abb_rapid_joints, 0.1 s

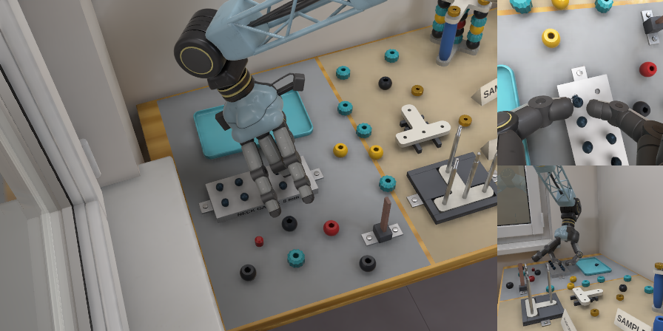R joints -8 61 42 81 -43 84 -111, 653 314 823, -25 -41 -88, -96 18 19, 15, tips 0 -20 158, 30 123 159, 0 18 160, -30 125 157. Torso joints 448. Base. Camera -47 462 1715, 62 -6 -78, -19 -98 -8
MoveAbsJ [-8.4,60.9,41.5,80.7,-43.5,84.1,-111.4], vmax, fine, tool0;
g_MoveTo 14.6;
Set_thumb [0.0,-20.2,157.9];
Set_index [30.3,122.7,158.9];
Set_middle [0.0,17.8,160.5];
Set_ring [-30.3,124.6,156.8];
Set_torso [447.6];
Set_base [0.0,0.0,0.0];

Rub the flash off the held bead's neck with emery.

MoveAbsJ [-10.3,60.0,41.5,84.1,-50.5,83.0,-120.5], vmax, fine, tool0;
g_MoveTo 15.1;
Set_thumb [0.0,-20.3,157.9];
Set_index [30.3,125.0,156.6];
Set_middle [0.0,18.0,160.4];
Set_ring [-30.3,125.1,156.8];
Set_base [-0.1,0.0,0.0];
